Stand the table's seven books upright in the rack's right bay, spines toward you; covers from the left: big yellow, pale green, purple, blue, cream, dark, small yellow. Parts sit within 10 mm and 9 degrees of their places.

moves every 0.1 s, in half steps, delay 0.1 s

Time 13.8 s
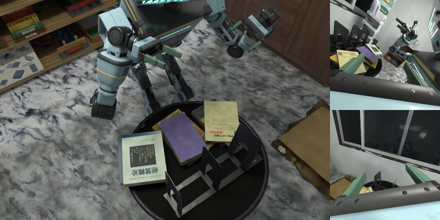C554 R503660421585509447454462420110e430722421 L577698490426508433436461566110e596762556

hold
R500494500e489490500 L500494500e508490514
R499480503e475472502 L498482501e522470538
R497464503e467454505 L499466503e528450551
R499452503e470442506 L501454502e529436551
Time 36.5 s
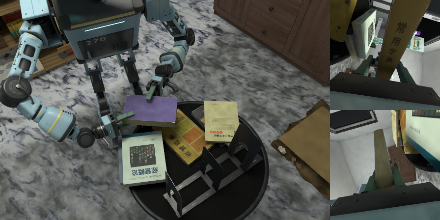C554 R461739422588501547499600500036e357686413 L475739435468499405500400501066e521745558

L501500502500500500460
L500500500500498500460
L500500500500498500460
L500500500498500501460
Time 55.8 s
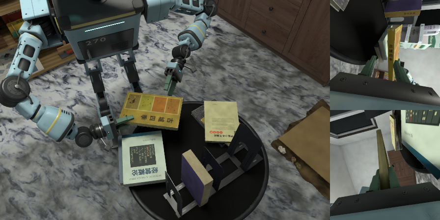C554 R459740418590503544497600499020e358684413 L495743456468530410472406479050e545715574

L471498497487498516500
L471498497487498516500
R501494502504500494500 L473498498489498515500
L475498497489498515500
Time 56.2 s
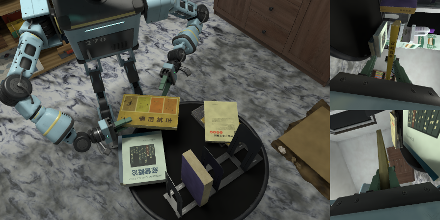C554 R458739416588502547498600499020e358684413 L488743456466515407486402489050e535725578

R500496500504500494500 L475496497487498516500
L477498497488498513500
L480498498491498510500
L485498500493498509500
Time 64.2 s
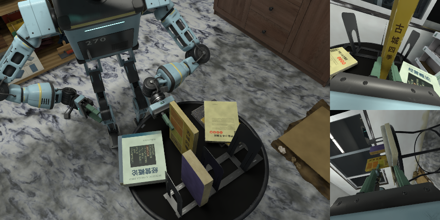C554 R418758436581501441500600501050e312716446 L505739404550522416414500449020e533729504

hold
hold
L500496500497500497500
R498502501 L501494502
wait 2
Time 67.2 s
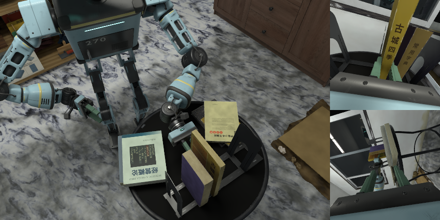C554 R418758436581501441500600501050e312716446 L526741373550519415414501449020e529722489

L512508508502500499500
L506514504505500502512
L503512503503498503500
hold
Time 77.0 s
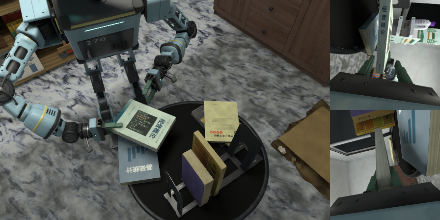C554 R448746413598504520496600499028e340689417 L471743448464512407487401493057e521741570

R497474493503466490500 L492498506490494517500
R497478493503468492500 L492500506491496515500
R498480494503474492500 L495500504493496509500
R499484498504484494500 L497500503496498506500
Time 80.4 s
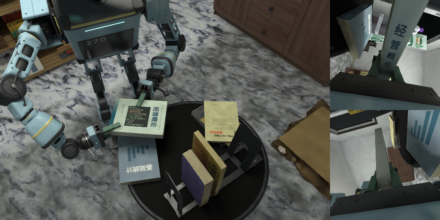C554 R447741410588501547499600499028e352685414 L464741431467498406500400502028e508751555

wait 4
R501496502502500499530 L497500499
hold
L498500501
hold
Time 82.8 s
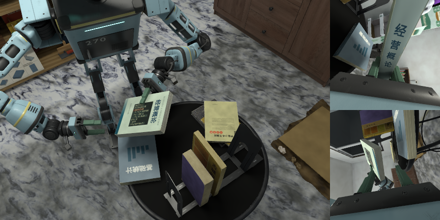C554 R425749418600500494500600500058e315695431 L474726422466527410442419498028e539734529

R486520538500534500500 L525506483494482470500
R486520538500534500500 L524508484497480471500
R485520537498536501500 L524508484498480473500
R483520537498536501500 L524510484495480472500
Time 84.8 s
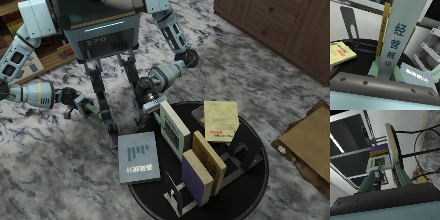C554 R418758436581501441500600501058e311716447 L497744409549523416414501450028e520742512

hold
L501496502
hold
hold
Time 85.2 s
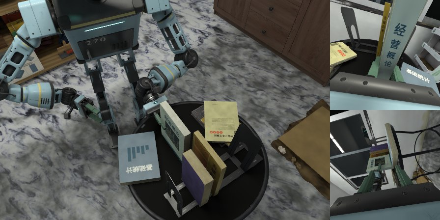C554 R418758436581501441500600501058e311716447 L497744408549523416414501450028e521742512

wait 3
R498502501 L498494501
hold
hold
L499494503
hold
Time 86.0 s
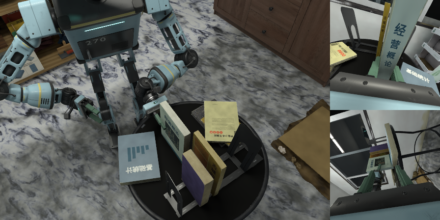C554 R418758436581501441500600501058e311716447 L497743409549523416414501450028e520742512

L502496499495500498500
L509496485492500497500
L519496473491502495500
L525496462
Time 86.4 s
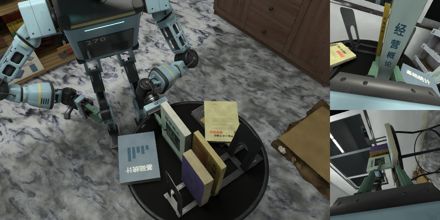C554 R418758436581501441500600501058e311716447 L499744405549520415413501450028e521742511

L529496454495500498500
L529494449
L529496449
L530494451
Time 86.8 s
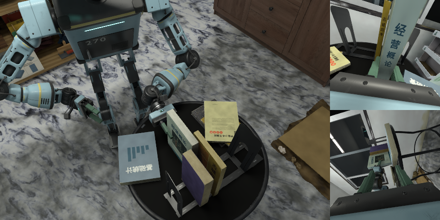C554 R418758436581501441500600501058e311716447 L506744394549520415413500450028e522739505

L530494451
L529494449
L530494451
L526494459
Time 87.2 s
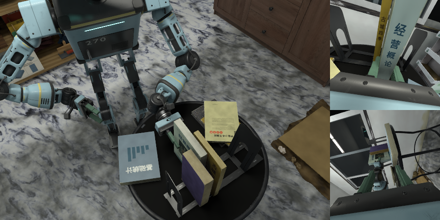C554 R418758436581501441500600501058e311716447 L513744382549520415413500450028e521735499

L521496467
L518494475
L518494480
L517494482
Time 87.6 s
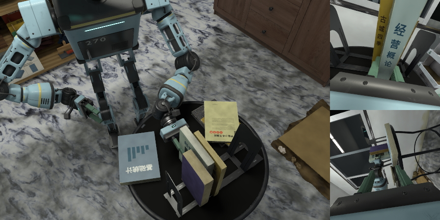C554 R418758436581501441500600501058e311716447 L517744377549520415413500450028e521733495

L515494483
L511494489
L507494495
hold
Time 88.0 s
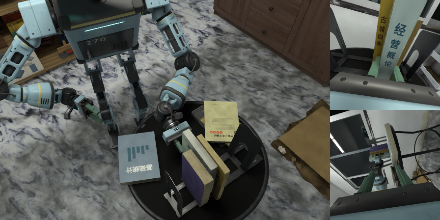C554 R418758436581501441500600501058e311716447 L519744374548520415413501451028e520732493

L504496500
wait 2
L503500501498498501500
L503506501
L500510500501498502500
L500512500501498502512
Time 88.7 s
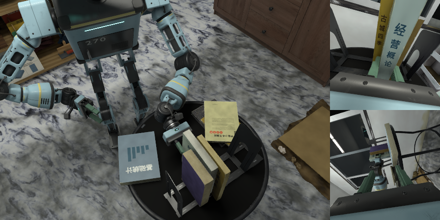C554 R418758436581501441500600501058e311716447 L519746374549521415413501451028e520732493

hold
hold
hold
L497506503
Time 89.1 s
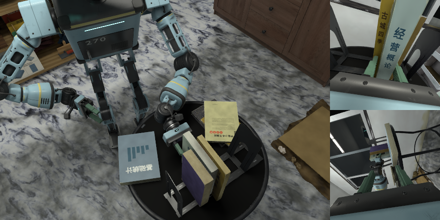C554 R418758436581501441500600500058e311716447 L519746374549521416413501450040e519732492

L492510516503500501500
L484514530
L479518543503500503500
L473520550503500503500
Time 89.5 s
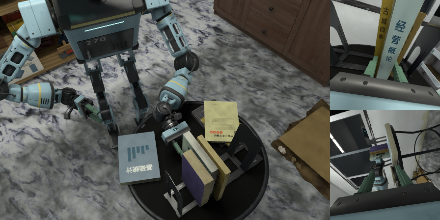C554 R418758436581501441500600501058e311716447 L517749379549523416413501450040e520735497

L477518544503500503500
L481514532
L480508508
L478504489
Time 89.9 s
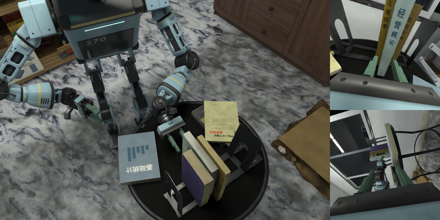C554 R418758436581501441500600500058e311716447 L512752387548526416413500450040e520738501

L477500481
L481498480
L496498476
L512500471
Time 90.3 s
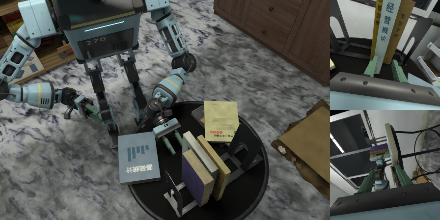C554 R418758436581501441500600500058e311716447 L507752383548525416413500450040e516737497

L519500466
L522500463
L522500463
L518500471
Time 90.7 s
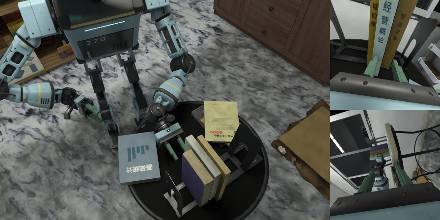C554 R418758436581501441500600500058e311716447 L511752375549526416414500450040e515734492

L510500483
hold
hold
hold
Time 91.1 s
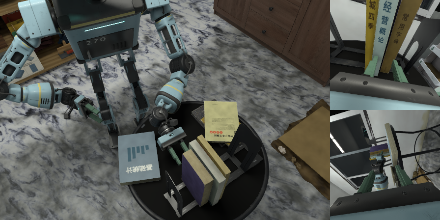C554 R418758436581501441500600500058e311716447 L513752372548526416413500450040e514733490

hold
L502500499
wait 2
L488498518
L473492539503502501500
L453472554505504502500
L440454559507508501520
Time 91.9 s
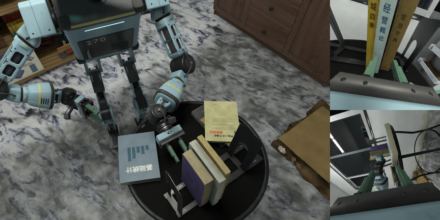C554 R418758436581501441500600500058e311716447 L509751378548527416413500451040e516735495

L429458553514514503500
L422470543522522506500e513494501
L421478535525526507500e511488491
L422482532526526506500
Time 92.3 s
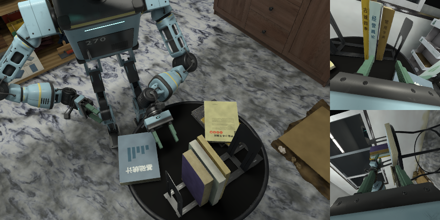C554 R418758436581501441500600500058e311716447 L493742389536538415407502462060e519735496

L422484532526526506500
L422482532526528506500
L426484530525526507500
L430484531525524507500
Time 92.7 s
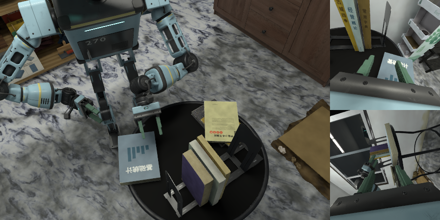C554 R418758436581501441500600500058e311716447 L476738396516556419402503482060e518732492

L447488524519520505500
L465492514512514504500
L480496508508506503500
L491498504
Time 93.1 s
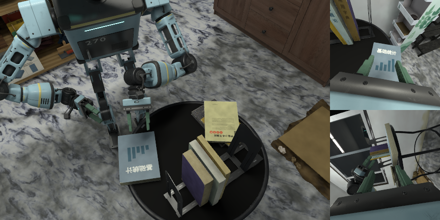C554 R418758436581501441500600500058e311716447 L466736400504566425400500495060e516731488

hold
L500500500500502500500
hold
L500500500500500500500
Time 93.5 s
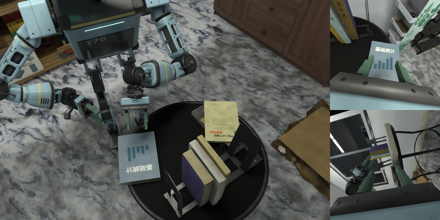C554 R418758436581501441500600500058e311716447 L465736400502567426400500497060e516730488

L499502498502498499500
L501516491507496501500
L501532480513494501500
L500550470520492502500
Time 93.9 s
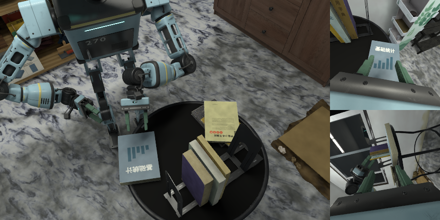C554 R418758436581501441500600500058e311716447 L465738399504570428400499494060e514730486

L497564462526490505500
L498570460529488503500
L498572460529486503500
L499564461528488504500
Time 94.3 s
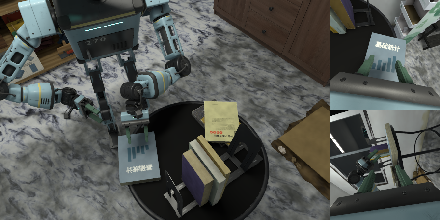C554 R418758436581501441500600500058e311716447 L465752391507583444401499486060e505727479

L500558468523490503500
L500548478516492502500
R504502498 L501540491
R516514487500506500500 L500534496
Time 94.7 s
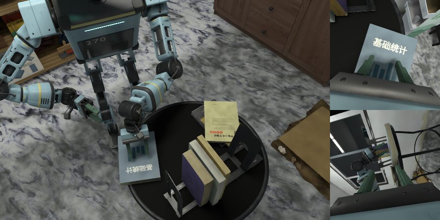C554 R418758436581501441500600501058e311717447 L465765385508591459402499479060e497724474

R532526472500514500500 L498532501500500500500
R549540456500520500500 L490522508
R558548446500524500500e581560491 L483522516
R549540456500522500500e570548493 L477522523
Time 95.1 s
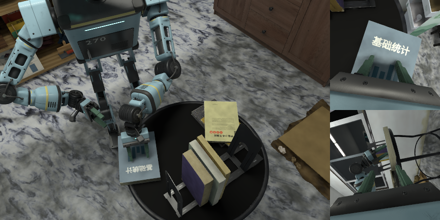C554 R426765429574500432500600500058e324727445 L464767385509590457402499478059e497725475

R533526469500516500500 L476522525
R517516484 L482522520
R508508492500504500500 L488522513
R502502495
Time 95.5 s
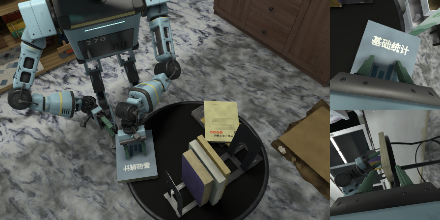C554 R433770423567500426500600500058e331732446 L461767387509590456402500479060e496727476

hold
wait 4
R499500498
hold
hold
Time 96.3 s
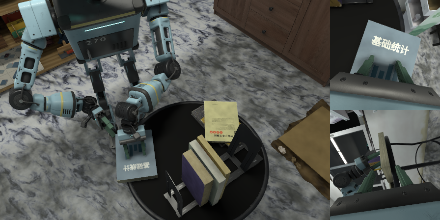C554 R433770423566500425500600500058e331732446 L461767388509590456402500479060e496727476

R511502485 L495500509
R522504469500498500500 L495476513505500502500
R529502464 L504448524499498507500e518506512
R531500466 L511434543493496516500e536522530
